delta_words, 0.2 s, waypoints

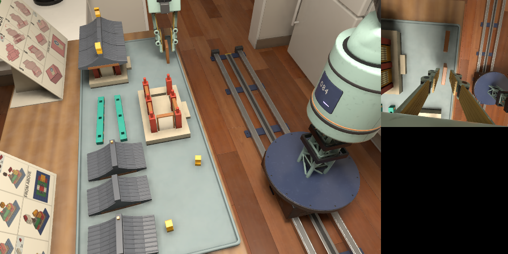R -102 689 1032, 0 100 0, 99 0 16, 36. Camera 771, 0 76 65, 100 0 0

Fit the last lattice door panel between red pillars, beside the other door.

R right 0 tipaway 0 close 36
